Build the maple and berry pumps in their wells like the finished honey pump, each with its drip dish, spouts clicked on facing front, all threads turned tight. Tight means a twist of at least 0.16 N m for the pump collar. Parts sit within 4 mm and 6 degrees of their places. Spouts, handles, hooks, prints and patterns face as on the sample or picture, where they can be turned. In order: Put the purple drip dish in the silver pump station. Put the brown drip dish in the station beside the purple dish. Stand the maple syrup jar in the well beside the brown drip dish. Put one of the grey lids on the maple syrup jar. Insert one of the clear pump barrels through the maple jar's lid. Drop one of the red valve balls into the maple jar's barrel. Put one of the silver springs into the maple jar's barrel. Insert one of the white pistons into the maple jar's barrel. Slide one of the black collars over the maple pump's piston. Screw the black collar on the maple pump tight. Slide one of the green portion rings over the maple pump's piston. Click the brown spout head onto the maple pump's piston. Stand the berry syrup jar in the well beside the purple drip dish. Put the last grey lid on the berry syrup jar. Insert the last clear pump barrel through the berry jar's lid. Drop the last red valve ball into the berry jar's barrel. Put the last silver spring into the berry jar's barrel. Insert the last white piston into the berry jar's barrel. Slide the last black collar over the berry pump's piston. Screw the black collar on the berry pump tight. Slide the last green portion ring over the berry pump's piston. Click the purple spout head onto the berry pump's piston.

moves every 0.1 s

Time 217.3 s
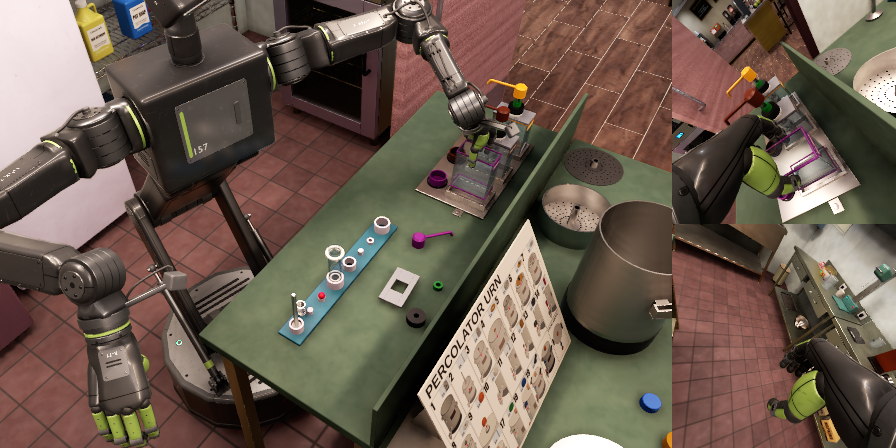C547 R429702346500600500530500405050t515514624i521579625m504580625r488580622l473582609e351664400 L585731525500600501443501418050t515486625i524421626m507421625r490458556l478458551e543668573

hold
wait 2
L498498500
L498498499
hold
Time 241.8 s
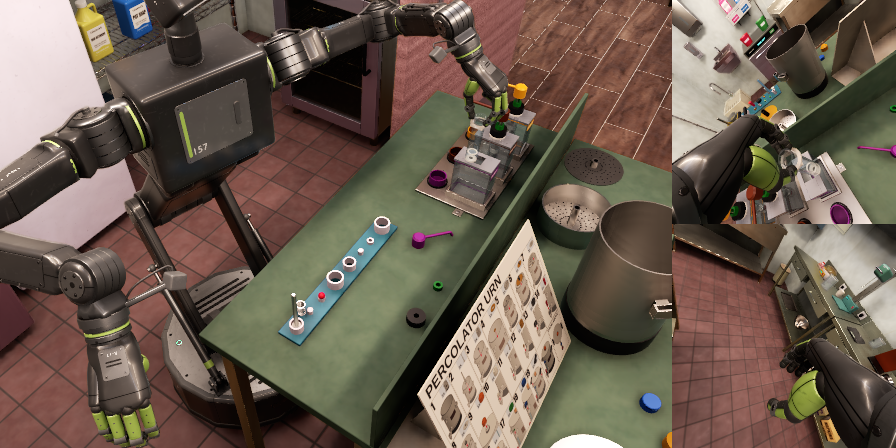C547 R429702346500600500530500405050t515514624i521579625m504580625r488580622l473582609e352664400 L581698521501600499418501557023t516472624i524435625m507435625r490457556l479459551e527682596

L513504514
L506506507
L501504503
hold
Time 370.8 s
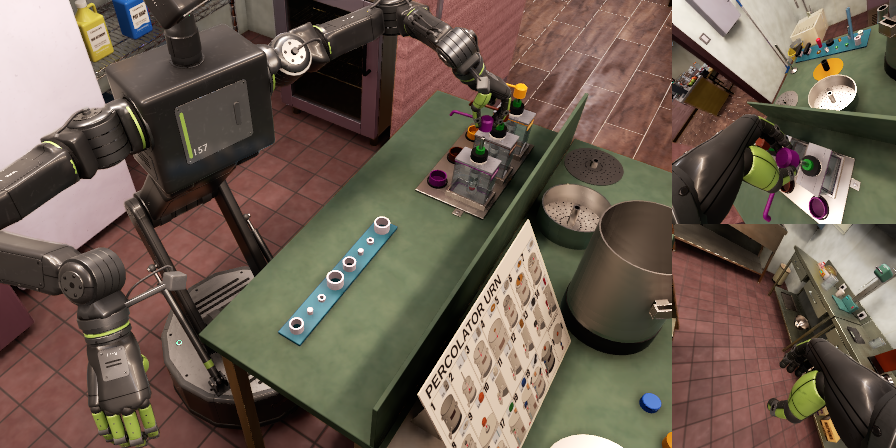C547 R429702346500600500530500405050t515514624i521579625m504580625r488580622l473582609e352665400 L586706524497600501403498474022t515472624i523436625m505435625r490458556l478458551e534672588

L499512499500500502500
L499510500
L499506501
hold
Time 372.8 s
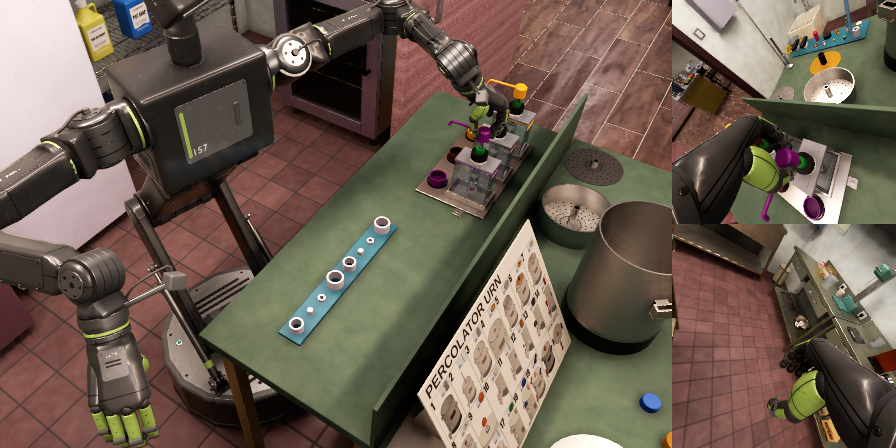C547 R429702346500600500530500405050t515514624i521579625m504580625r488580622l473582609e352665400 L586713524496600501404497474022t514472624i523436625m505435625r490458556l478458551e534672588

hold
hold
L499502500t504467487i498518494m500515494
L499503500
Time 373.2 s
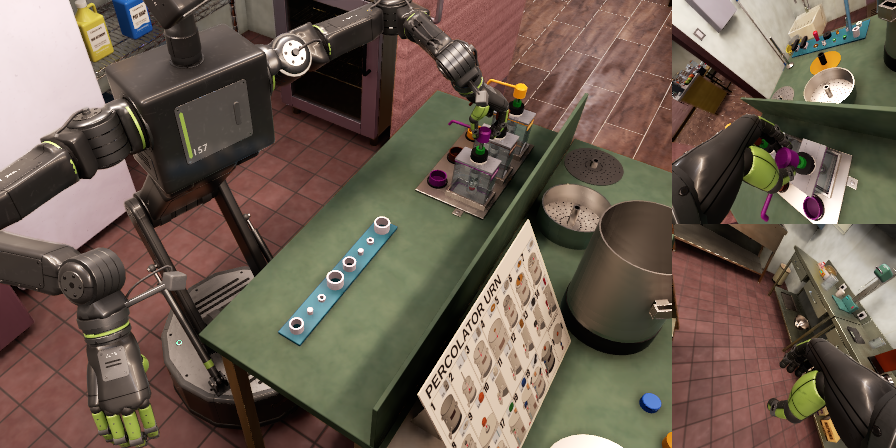C547 R429702346500600500530500405050t515514624i521579625m504580625r488580622l473582609e352665400 L586714524496600501404497474021t514472624i524436625m505435625r490458556l478458551e534672588

L499504501
L499506501
L499506501
L499507501
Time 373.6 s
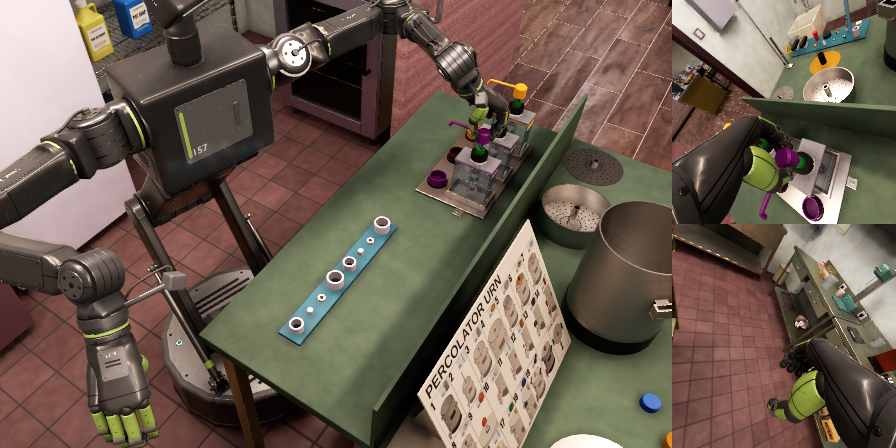C547 R429702346500600500530500405050t515514624i521579625m504580625r488580622l473582609e352665400 L586715524497600501404497474021t513472624i524437625m506435625r490458556l478458551e534671588

L499509501
L500510501
L500511501t505466486m500516493
L499513501
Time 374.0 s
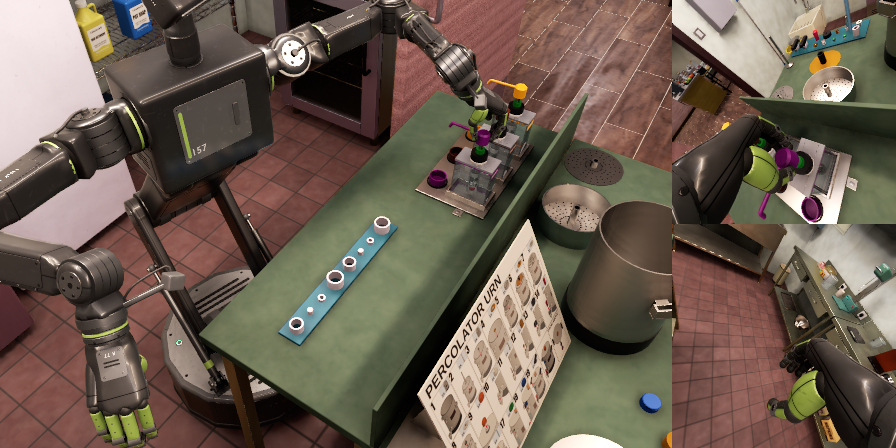C547 R428702346500600500530500405050t515514624i521579625m504580625r488580622l473582609e352665400 L586716524497600500404497474021t513472624i524437625m506435625r490458556l478458551e534671588

L499512500
L499513500
L499515501
L499516501
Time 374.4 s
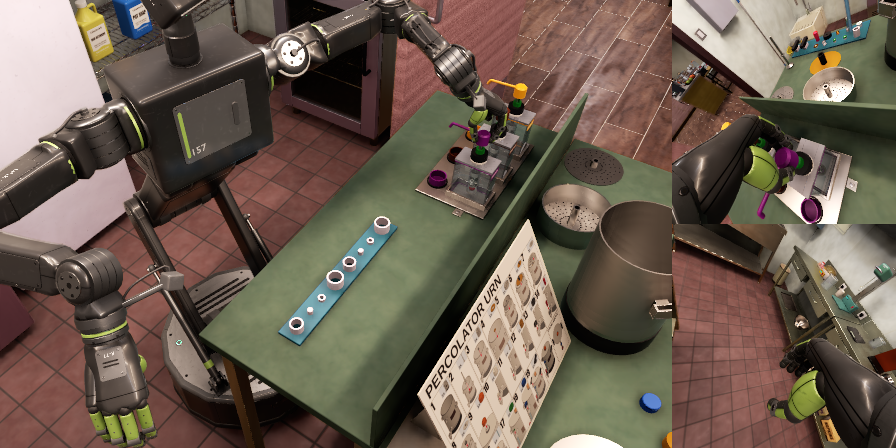C547 R428702346500600500530500405050t515514624i521579625m504580625r488580622l473582609e352664400 L586716524498600500404498473021t513472624i524437625m506435624r490458556l478458551e534671588

hold
hold
L502501501500500500500
hold
hold
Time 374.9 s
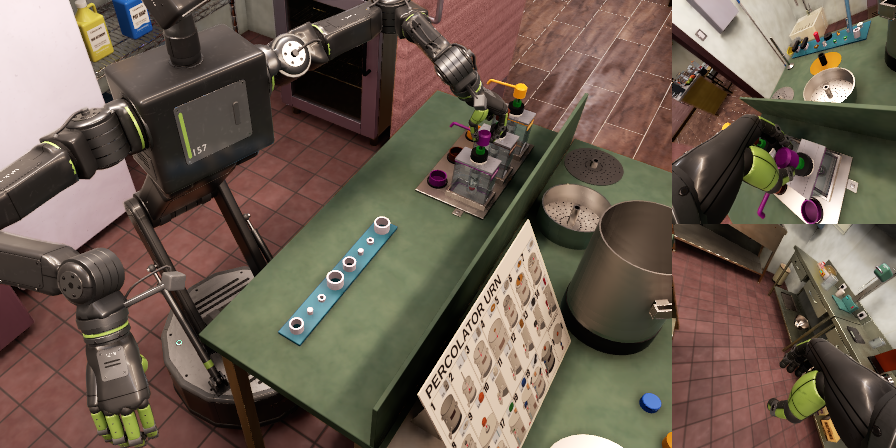C547 R429702346500600500530500405050t515514624i521579625m504580625r488580622l473582609e352665400 L586716524499600500404499474021t513472624i524438625m506435624r490458556l478458551e533671589

hold
hold
hold
L501500501t505473490i497513495m499513495
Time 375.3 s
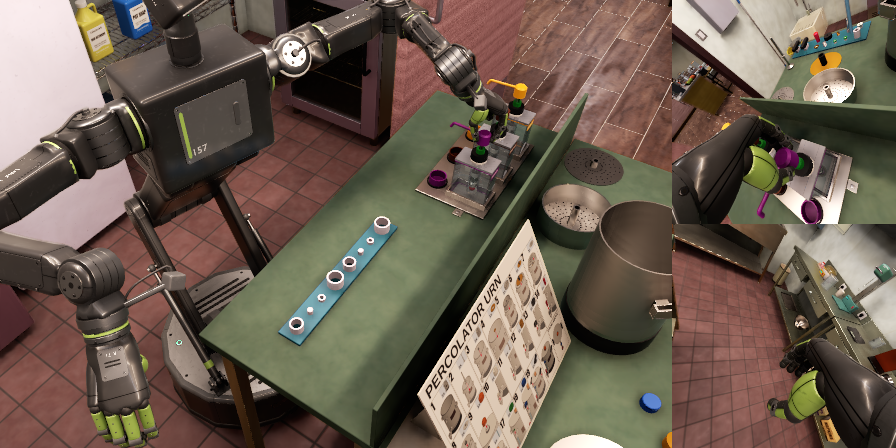C547 R429702346500600500530500405050t515514624i521579625m504580625r488580622l473582609e352665400 L586716524498600500404499474021t513472624i525437625m506435625r490458556l478458551e533671589

L500499501t504478493i498510496m499510496
L500499500t504482495i498508497m500508497
Lt503485496i498507498m500507498
Lt503486497m500506498
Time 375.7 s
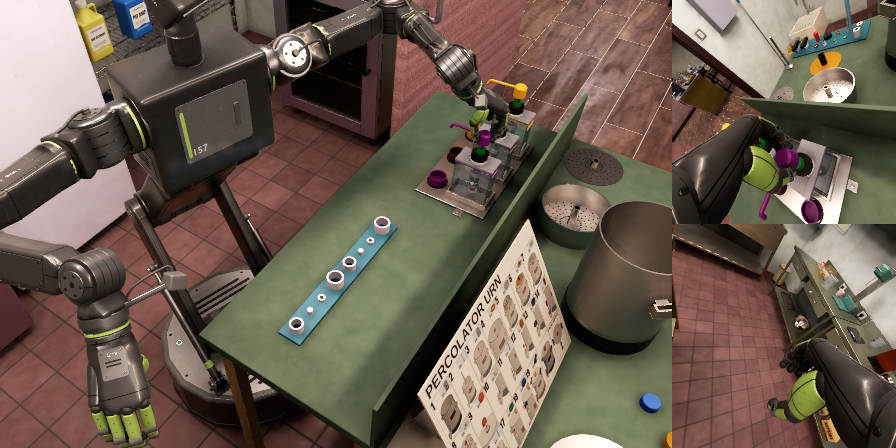C547 R429702346500600500530500405050t515514624i521579625m504580625r488580622l473582609e352665400 L586716524498600500404498474023t514473624i524436625m506435625r490458556l478458551e534671588

L500499501t502488497i499506498m500505498
Li499506499
Lt502489498m500504499
Lt501490498i499505499
hold
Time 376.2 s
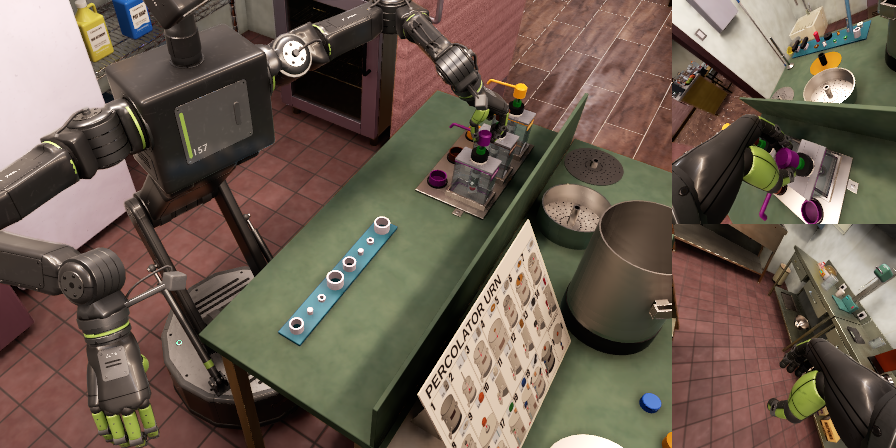C547 R429702346500600500530500405050t515514624i521579625m504580625r488580622l473582609e352665400 L586716524498600500404498473023t514474624i524436626m506435625r490458556l478458551e534671589

Lt501490498
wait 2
L498499500500499500500t501491498i499504499
L497499500500497499500
L497499500500497499500
L497499501500497499500
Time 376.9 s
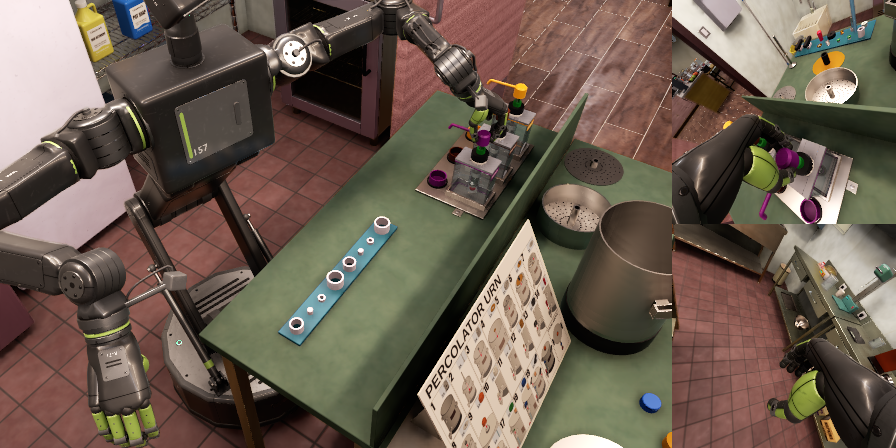C547 R429702346500600500530500405050t515514624i521579625m504580625r488580622l473582609e352665400 L586716524499600500404499471024t513474624i524436626m506434625r490458556l478458551e534672588

hold
Lt501493499i499503499m500503499
Lt500498500i500501500m500501500
Lt500501500i500499500m500499500
Lt500503500i500497500m500497500
Lt500505500i500495500m500495500
Lt501508500i500489500m500491500r500500503l500501504
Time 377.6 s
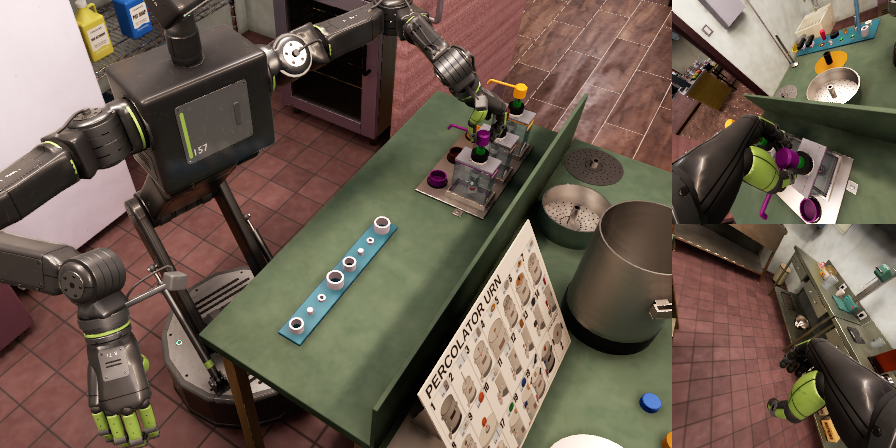C547 R429702346500600500530500405050t515514624i521579625m504580625r488580622l473582609e352665400 L586716524499600500405499469030t513477625i524433626m506431625r490458556l478458551e534672588

Lt501505500i500492500m500494500r500501504l500501503
Lt501502500r500502507l501502506
Ll500501503
Lt501499500r500499503l500500503
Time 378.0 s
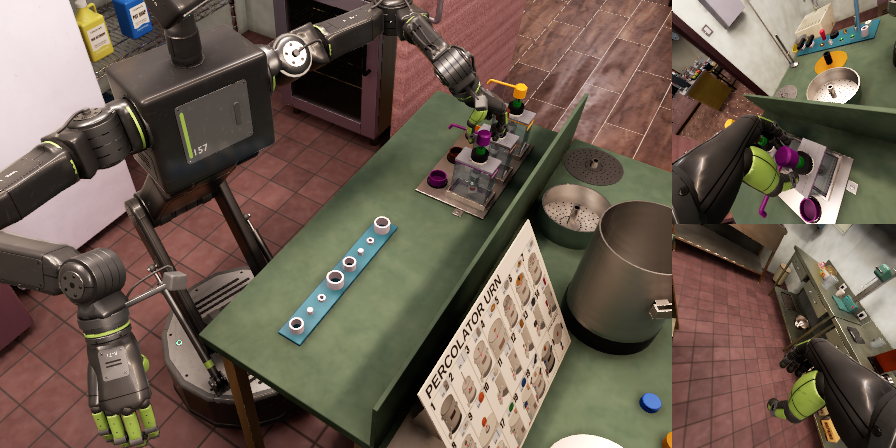C547 R429702346500600500530500405050t515514624i521579625m504580625r488580622l473582609e352665400 L586716524499600500405499469041t514481625i524425626m506425625r490459562l478460556e534672588

Li500501500r500500502l500500502
Lr500500502
hold
Ll501500501
Lr500501501
Lt500501500i500499500
L500499501500502499500l500501501
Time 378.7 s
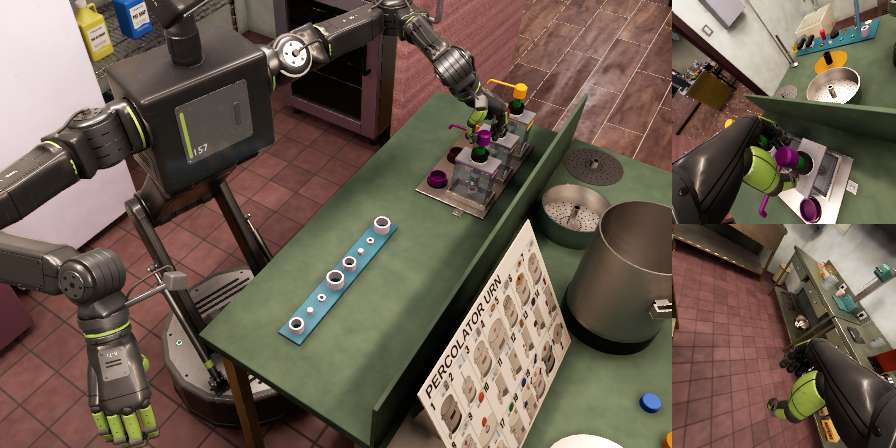C547 R429702346500600500530500405050t515514624i521579625m504580625r488580622l473582609e352665400 L586716524499600500405499469040t515481625i524426626m506425625r490460566l479460559e534672588

L500498502500504499500
L500498503500504499500
L500498502500503499500
hold
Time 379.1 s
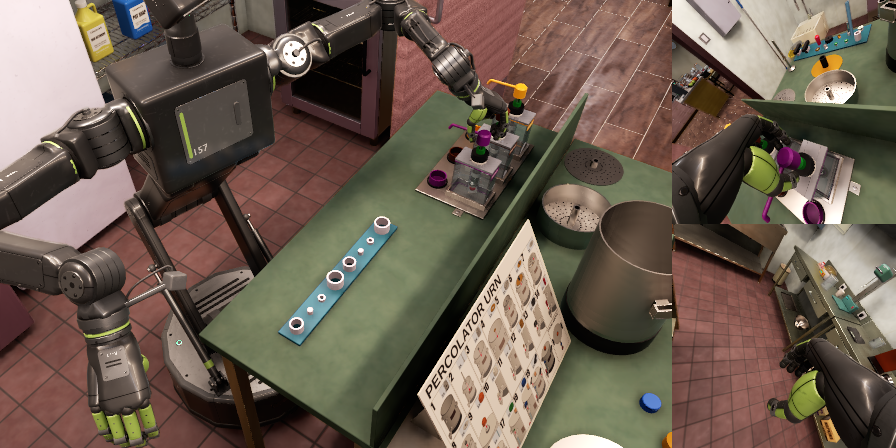C547 R429702346500600500530500405050t515514624i521579625m504580625r488580622l473582609e352665400 L586716524501600500403501474041t515481624i524425626m506425625r490460566l478461560e533669590

L500499501500501500500
Lt500494500i500506500m500505500
hold
Li500506500m500505500
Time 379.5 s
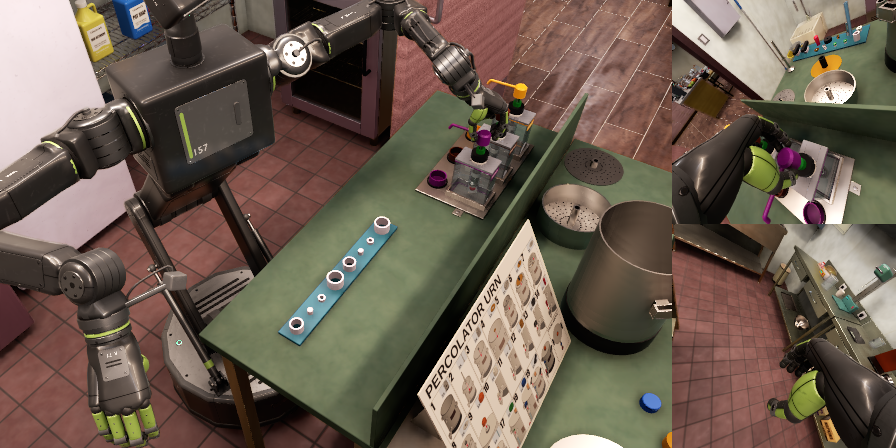C547 R429702346500600500530500405050t515514624i521579625m504580625r488580622l473582609e352665400 L586716525501600500403501475033t515477625i524429626m506429625r490460566l478461560e532669590

Lt500495500i500507500m500505500
Lt500496500i500506500m500505500
Lt500501500i500507500m500505500
Li499501499m500505500
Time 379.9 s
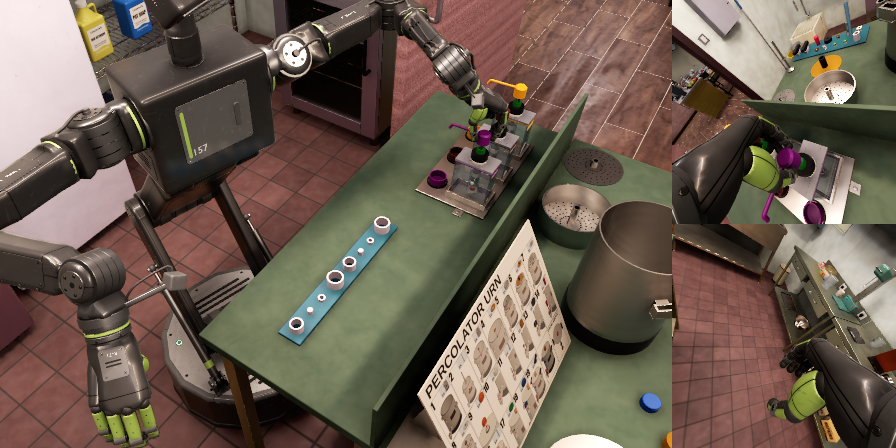C547 R429702346500600500530500405050t515514624i521579625m504580625r488580622l473582609e352665400 L586716525501600500403501475026t515476625i524435626m506434625r490460566l478461560e532669590

Lm500505500
Lm500505500
Lt501494499i500504499m500501499
Lt501489498i500507499m500502498r500499498l501499498
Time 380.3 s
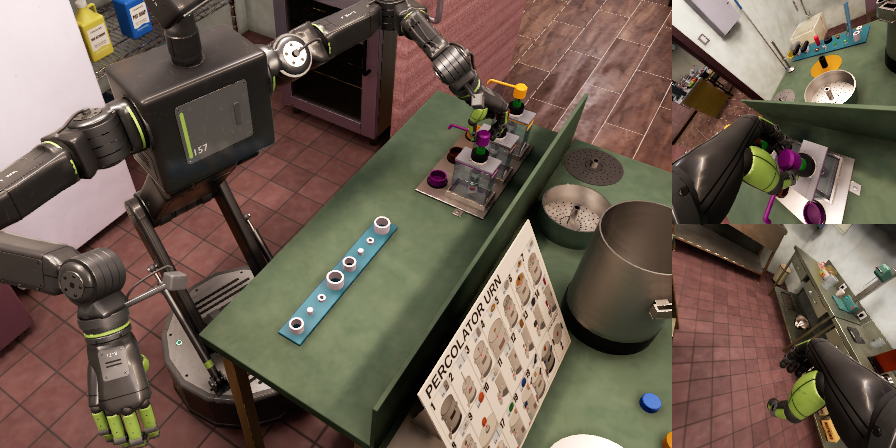C547 R429702346500600500530500405050t515514624i521579625m504580625r488580622l473582609e352665400 L586716525501600500403501475026t515477625i524436625m506438625r490460566l478461560e532669590

Lt501488497r500500497l501499497
Lm500503499
Lt500493499i499504499m500502499r500500497l501500497
Li499505499m500503499r500500497
